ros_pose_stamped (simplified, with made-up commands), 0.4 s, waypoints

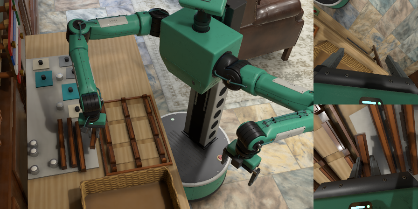R 633 -57 871, 1 0 -100, 72 -70 1, 21. L 438 538 1060, 0 0 -100, 0 100 0, 110. Base. Camera 1190 824 2195, -49 -46 -74, -72 70 5
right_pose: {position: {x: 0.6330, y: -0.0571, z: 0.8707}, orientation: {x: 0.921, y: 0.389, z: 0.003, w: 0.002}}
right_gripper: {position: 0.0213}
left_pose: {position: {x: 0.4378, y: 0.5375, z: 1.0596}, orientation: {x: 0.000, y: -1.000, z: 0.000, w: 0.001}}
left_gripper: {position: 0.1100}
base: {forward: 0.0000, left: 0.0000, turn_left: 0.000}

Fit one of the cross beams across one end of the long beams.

right_pose: {position: {x: 0.5643, y: -0.1033, z: 0.8719}, orientation: {x: 0.985, y: 0.174, z: 0.001, w: -0.001}}
right_gripper: {position: 0.0004}
left_pose: {position: {x: 0.4379, y: 0.5378, z: 1.0594}, orientation: {x: 0.000, y: -1.000, z: 0.000, w: 0.000}}
base: {forward: 0.0000, left: 0.0001, turn_left: 0.000}
